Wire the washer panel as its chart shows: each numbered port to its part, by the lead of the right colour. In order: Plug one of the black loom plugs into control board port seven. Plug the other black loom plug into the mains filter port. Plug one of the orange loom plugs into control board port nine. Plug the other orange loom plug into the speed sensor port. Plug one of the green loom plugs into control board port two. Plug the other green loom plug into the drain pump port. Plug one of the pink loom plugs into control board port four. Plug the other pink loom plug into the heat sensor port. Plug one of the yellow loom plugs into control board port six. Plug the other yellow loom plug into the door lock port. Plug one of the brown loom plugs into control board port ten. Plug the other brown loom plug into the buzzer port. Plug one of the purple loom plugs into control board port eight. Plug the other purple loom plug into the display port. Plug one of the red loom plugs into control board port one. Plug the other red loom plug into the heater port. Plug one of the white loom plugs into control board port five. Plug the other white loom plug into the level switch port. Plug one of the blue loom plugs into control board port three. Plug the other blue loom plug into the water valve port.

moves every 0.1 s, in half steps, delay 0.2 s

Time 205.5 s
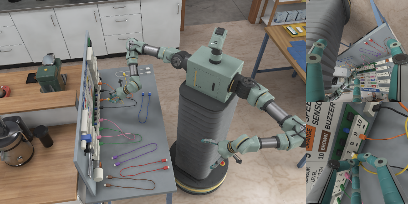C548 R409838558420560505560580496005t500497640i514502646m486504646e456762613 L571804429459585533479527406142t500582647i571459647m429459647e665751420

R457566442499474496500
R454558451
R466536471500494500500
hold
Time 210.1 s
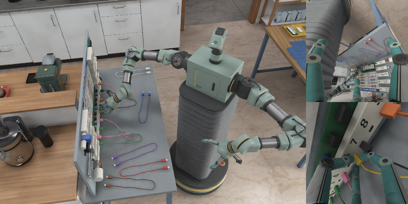C548 R394851545425565490565576507019t500485643i518505646m482507646e454773607 L571804429459585533479527406142t500582647i571459647m429459647e665751420

Ri499500500
Ri501504499m501499500
Ri505508499m502499500
Ri504510499
Ri505509499m503498500
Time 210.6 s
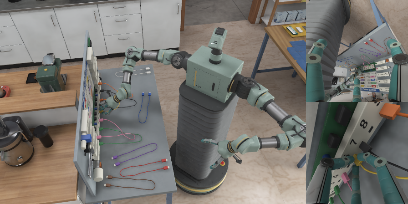C548 R394851545425565490565576507017t500485643i515502646m483506646e454773607 L571804429459585533479527406142t500582647i571459647m429459647e665751420

R502498501i501501500
Ri500497501m502499499
R502500501i499495501m501500498
Rm500501498
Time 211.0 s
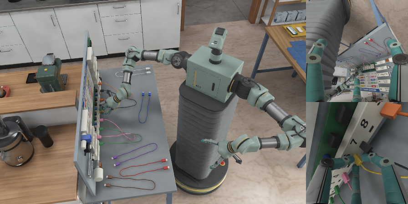C548 R394851544425565490565576507019t500485643i518508645m484505647e454773607 L571804429459585533479527406142t500582647i571459647m429459647e665751420

Ri499497500m499502498
Rm498502499
Rm498502500
R509496502m499500501
R520496502i499499500
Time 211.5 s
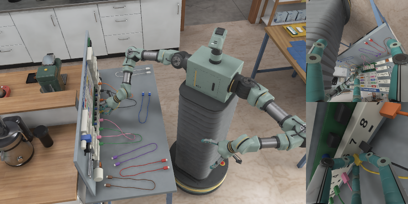C548 R394852544425565490565576507018t500485643i517504645m483507644e454774607 L571804429459585533479527406142t500582647i571459647m429459647e665751420

R528484510t500500501i499501500m501500501
R527466521t500500502i499502501m502500501
R534452542500504500500t500499502i499503501m502501501
R550450568499510498500t500499502i499503501m502501501
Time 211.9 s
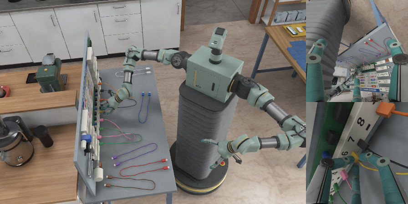C548 R397850546425565490565576508018t500484644i516505646m483507646e454771609 L571804429459585533479527406142t500582647i571459647m429459647e665751420

R566460589501520498500t500499502
R574470599501532498500i499502500m501501500
R574480601501540498500
R573486603501544496500
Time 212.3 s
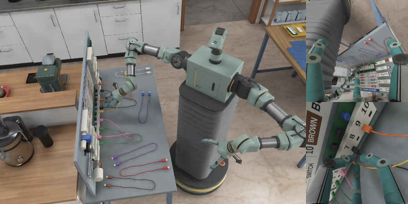C548 R407842560425566498566575501018t500483646i515508647m485508647e456758615 L571804429459585533479527406142t500582647i571459647m429459647e665751420

R570492608501544496500
R567496611501544496500
R562500615501542496500
R556502617501542496500e512464511
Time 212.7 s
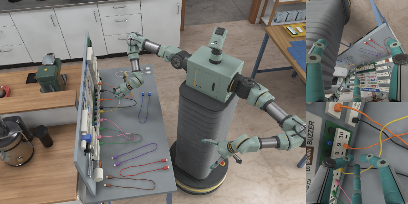C548 R420841579429568517566573483018t500483646i515508646m485508646e458750618 L571804429459585533479527406142t500582647i571459647m429459647e665751420

R547506620501542496500e514470512
R539508622501542496500e514470511
R529510625501544498500
R522514627501544498500
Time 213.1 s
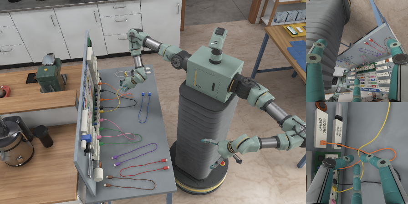C548 R429842601437570535561572466018t500483646i515508646m485508646e460743620 L571804429459585533479527406142t500582647i571459647m429459647e665752420

R513518626499544498500
R503520627499546498500
R495522623499546498500
R487524617499546498500
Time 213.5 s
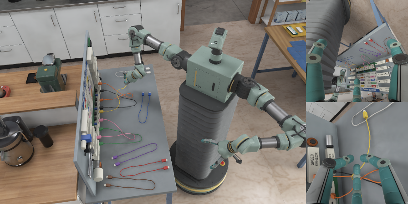C548 R432845624450571550551571451018t500483646i515508646m485508646e462738620 L571804429459585533479527406142t500582647i571459647m429459647e665752420

R482526608498546499500
R480530600498546501500
R479532590498546501500
R479536582501546502500
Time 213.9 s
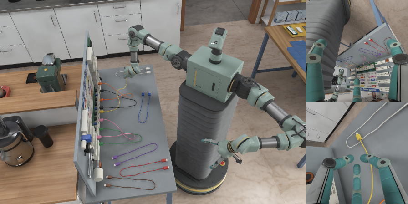C548 R429851645467571562535570438018t500483646i515508646m485508646e461740620 L571804429459585533479527406142t500582647i571459647m429459647e665752420

R479540569501540502500
R483548555501530502500
R491540538500518500500
R498524520
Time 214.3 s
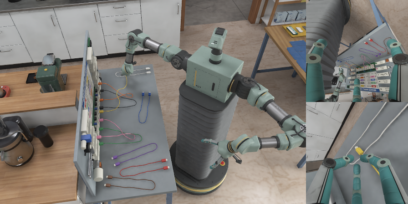C548 R426858658483571568517570431018t500483646i515508646m485508646e459750619 L571804429459585533479527406142t500582647i571459647m429459647e665752420

hold
hold
hold
hold
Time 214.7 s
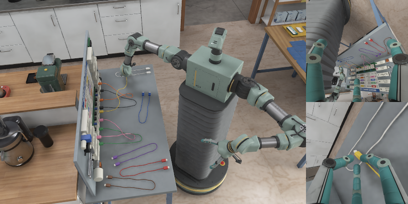C548 R425862661486571569515570430018t500483646i515508646m485508646e459754619 L571804429459585533479527406142t500582647i571459647m429459647e665752420

R501498510499502511500t500495500i504502500m496502500
R502502520496506522500t500492500i506504500m494504500
R502504533494510535500t500493500
R502504535493510540500
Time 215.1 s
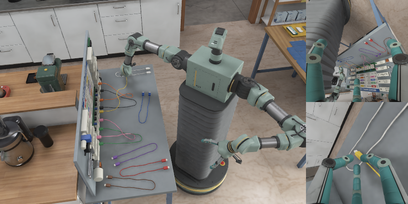C548 R425862662483571568510570430025t500479646i517510646m482510646e459754619 L571804429459585533479527406142t500582647i571459647m429459647e665752420

R503502530492508536500
R503504524494506527500
R503508516496504516500
R502516508
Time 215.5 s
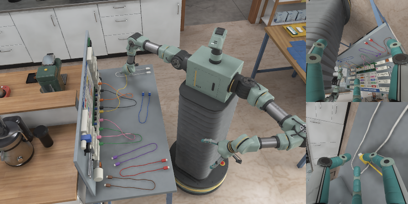C548 R424863667471569567491567427033t500476646i521512646m479512646e459755619 L571804429459585533479527406142t500582647i571459647m429459647e665752420

R502518501
R502516499501500502500
R491508498
R482502495
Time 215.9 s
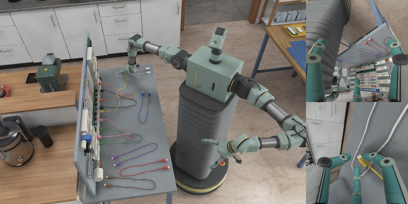C548 R424866668470568567489567426033t500476646i521512646m479512646e459759619 L571804429459585533479527406142t500582647i571459647m429459647e665752420

R473498494
R473496494
R472496496
R474496495
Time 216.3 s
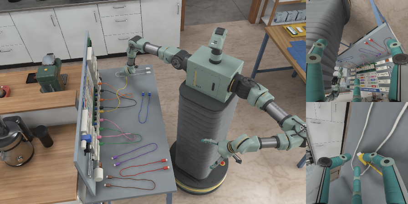C548 R420867667469568567488567427033t500476646i521512646m479512646e459761619 L571804429459585533479527406142t500582647i571459647m429459647e665752420

R482494497
R493488498
R502474499
R504466499499500498500
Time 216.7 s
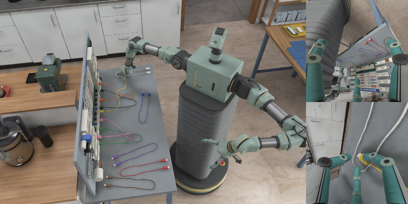C548 R416866667469568567488567427033t500476646i521512646m479512646e459761618 L571804429459585533479527406142t500582647i571459647m429459647e665752420

R508470491501498489500
R513484481504496478500
R517496472507494469500
R519500467507492462500
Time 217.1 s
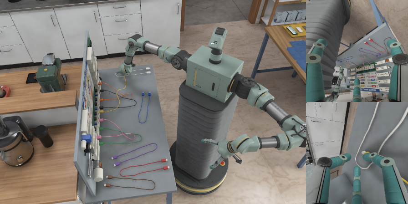C548 R417862665473569567493568427033t500476646i521512646m479512646e459756619 L571804429459585533479527406142t500582647i571459647m429459647e665752420

R520502469506492465500
R516500476504494472500
R511498486504496484500
hold
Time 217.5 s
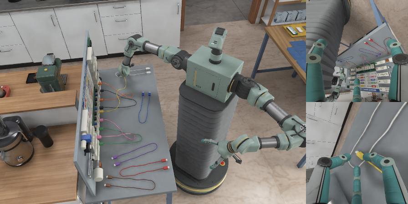C548 R420863660484571569511571430033t500476646i521512646m479512646e458757618 L571804429459585533479527406142t500582647i571459647m429459647e665752420

R504496499
hold
hold
R497504518493498498500
R493512533489494497500
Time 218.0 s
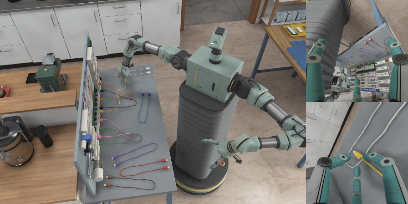C548 R421863659486571569514571431033t500476646i521512646m479512646e458757618 L571804429459585533479527406142t500582647i571459647m429459647e665752420

R489516547484490496500
R488518543484490496500
R490522530489492497500
R498526513
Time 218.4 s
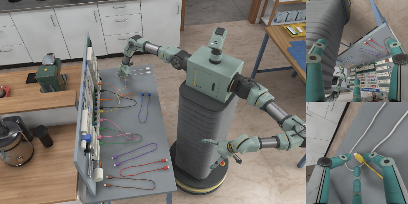C548 R419866665485576563519565426033t500476646i521512646m479512646e459758618 L571804429459585533479527406142t500582647i571459647m429459647e665752420

R502526501
R502518499
R502510499
hold
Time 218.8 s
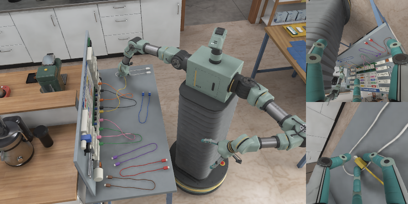C548 R418871667484578561521563425032t500476646i521512646m479511646e459763618 L571804429459585533479527406142t500582647i571459647m429459647e665752420

hold
Rm499502501
hold
Ri492496501m508496501
Ri492497501m508497501
hold
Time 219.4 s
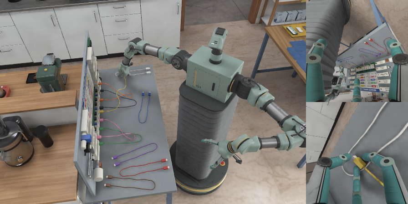C548 R418871667484578561521563425031t500476646i521511646m480511646e459763618 L571804429459585533479527406142t500582647i571459647m429459647e665752420

Ri499500501m501500501
R502500501i503501503m497501503
Ri505502503m495502503
Ri506502503m494502503
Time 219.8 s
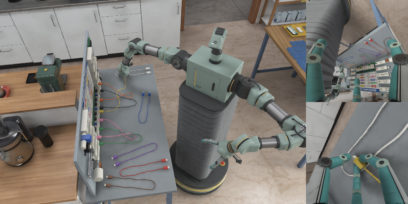C548 R418871667484578561521563425021t500476646i514507648m486507648e459764618 L571804429459585533479527406142t500582647i571459647m429459647e665752420

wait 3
R504480499499500502500
R506456498498502507500
R511430497494500516500
R518422490492498528500
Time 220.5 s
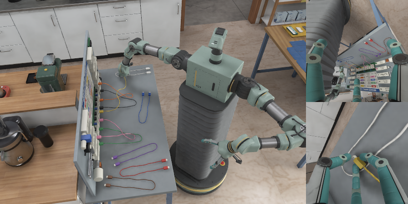C548 R418870667484578561520563425027t500476646i518508650m482508650e459760618 L571804429459585533479527406142t500582647i571459647m429459647e665752420

R523430487489492533500e515414516
R517458488490494524500e518448518
R509482495495496512500e512478511
hold
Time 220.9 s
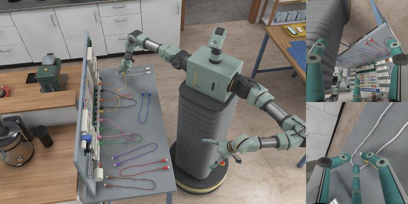C548 R420857665470577556512562422029t500476646i520509650m481508650e461745621 L571804429459585533479527406142t500582647i571459647m429459647e665752420

hold
hold
hold
hold
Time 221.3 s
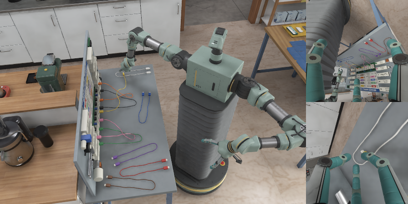C548 R421857665467577555511561422029t500476646i520509650m481508650e461745621 L571804429459585533479527406142t500582647i571459647m429459647e665752420

R499506504502502493500i501504496m498504496
R496518507504502486500
R492528509507502481500m498503497
R492530509507502481500
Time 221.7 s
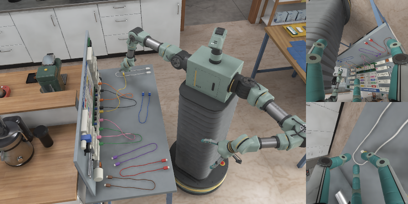C548 R420857665469577556512561422029t500476646i519510648m481510648e461747621 L571804429459585533479527406142t500582647i571459647m429459647e665752420

R490530509507504481500
R492530509505504482500
R498532507504502486500
R501530504
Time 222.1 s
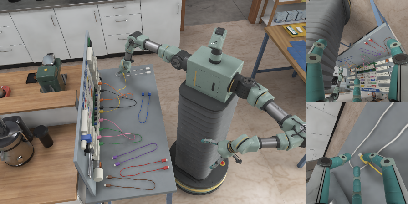C548 R419863667480578560518563424033t500476646i520512646m479512646e459755619 L571804429459585533479527406142t500582647i571459647m429459647e665752420

R502526501
R502520499
hold
hold
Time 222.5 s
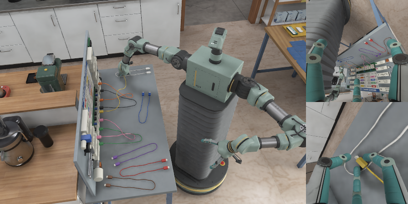C548 R418869667484578561521563425033t500476646i521512646m479512646e459762618 L571804429459585533479527406142t500582647i571459647m429459647e665752420

R502498501
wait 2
Ri493495501m508496501
hold
Ri493495501m508496501
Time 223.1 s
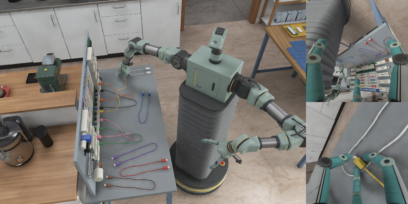C548 R418870667484578561521563425033t500476646i520512646m479512646e459763618 L571804429459585533479527406142t500582647i571459647m429459647e665752420

Ri491495499m510494499
Ri491495498m509494498
Ri490495497m510494497
Ri487495496m514494494
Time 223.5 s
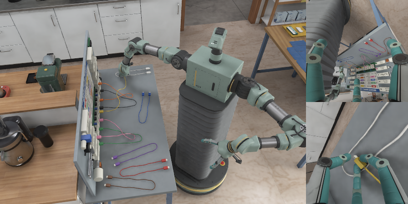C548 R418870667484578561521563425019t500475646i513507648m488507648e459763618 L571804429459585533479527406142t500582647i571459647m429459647e665752420

Ri486496495
Ri487498495
Rm513498495
hold
